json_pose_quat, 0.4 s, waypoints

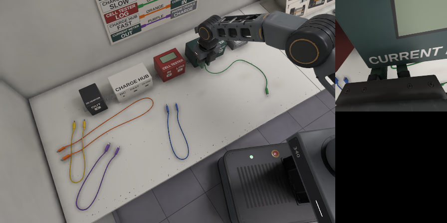R 396 -489 48, 0 0 -100, -93 -36 0, 21. Base. Camera 619 73 793, -5 -42 -90, -99 13 -1
{"arm": {"position": [0.396, -0.489, 0.048], "rotation": [0.000, -0.825, 0.565, 0.003], "gripper": 0.021}, "base": [0.000, 0.000, 0.000]}

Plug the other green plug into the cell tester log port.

{"arm": {"position": [0.391, -0.486, 0.075], "rotation": [0.000, -0.836, 0.549, 0.003]}, "base": [0.000, 0.000, 0.001]}
